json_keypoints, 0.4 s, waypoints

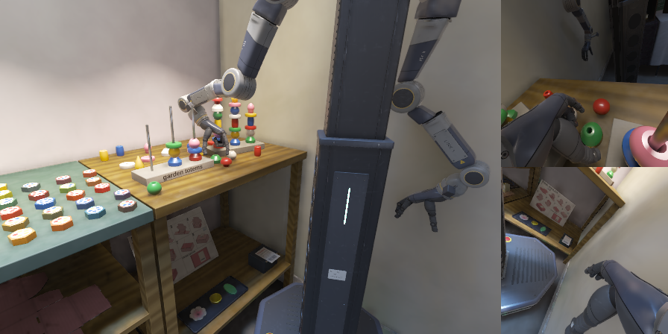R 103 -289 706, 0 0 -100, 65 76 0, 96, tips 15 -12 123, 21 106 124, 4 106 125, -13 107 122, -28 104 102. L 192 457 883, -31 -9 -95, -18 98 -3, 51, tips 15 -2 125, 15 -92 126, 7 -43 74, -10 -41 66, -22 -39 60. Base. Camera -792 128 1172, 93 18 -32, 19 -98 1
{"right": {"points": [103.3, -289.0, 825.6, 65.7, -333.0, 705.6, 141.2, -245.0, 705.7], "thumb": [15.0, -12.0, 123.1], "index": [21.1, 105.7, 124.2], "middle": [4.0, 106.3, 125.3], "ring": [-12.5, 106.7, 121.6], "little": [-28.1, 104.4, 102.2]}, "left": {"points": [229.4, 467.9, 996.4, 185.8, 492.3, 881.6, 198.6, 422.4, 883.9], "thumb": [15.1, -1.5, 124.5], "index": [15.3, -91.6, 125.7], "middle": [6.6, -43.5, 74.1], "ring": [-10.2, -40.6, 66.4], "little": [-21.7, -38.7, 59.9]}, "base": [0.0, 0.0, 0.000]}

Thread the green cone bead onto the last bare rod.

{"right": {"points": [103.1, -288.9, 825.7, 65.5, -333.0, 705.7, 141.0, -244.9, 705.7]}, "left": {"points": [227.3, 469.6, 969.8, 186.5, 481.2, 855.3, 194.6, 436.7, 856.9], "thumb": [15.4, -19.8, 124.5], "index": [15.3, -73.0, 125.6], "middle": [6.6, -43.5, 74.2], "little": [-21.4, -38.6, 59.9]}, "base": [-0.4, -0.1, 0.000]}
